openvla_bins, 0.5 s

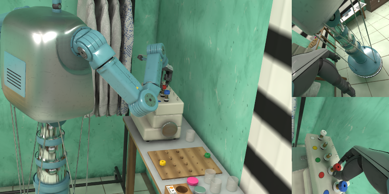R 85 -53 2000, -6 92 40, 63 -27 73, 15, tips 15 26 124, 15 68 125, 7 45 63. L -517 34 2173, -13 88 45, -61 -43 67, 96, tips 15 12 123, 21 -106 124, 4 -106 125. Base. Camera 1752, 6 -92 -40

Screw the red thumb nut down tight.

124 130 125 127 138 132 47 128 127 128 128 128 128 128 126 135 128 128 128 128 128 128 255 128 128 128 128 128 128 128 128 128 128 128 128
